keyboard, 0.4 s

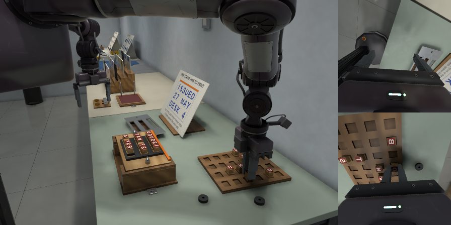R 217 406 586, 0 100 0, 26 0 -97, 17. L -309 312 958, 0 100 0, 82 0 57, 110. Base. Camera 1203, 0 36 93, 100 1 0

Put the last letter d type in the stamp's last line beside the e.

R> a33 r49 w4 q7 x17
